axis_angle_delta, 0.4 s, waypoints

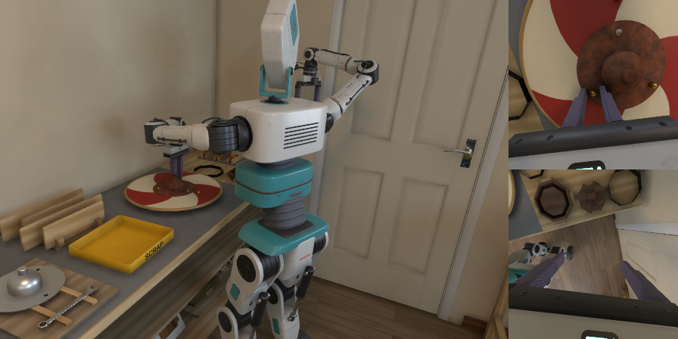R 316 -478 359, 0 0 -100, 0 -100 0, 128. L 569 98 43, 0 0 -100, -36 93 0, 30. Base. Camera -810 904 684, 68 -64 -35, -67 -74 5

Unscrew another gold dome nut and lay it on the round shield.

right position: 0.0 0.0 0.0
left position: 0.0 0.0 0.0; gripper: 0.0
base: 0.0 0.0 0.0
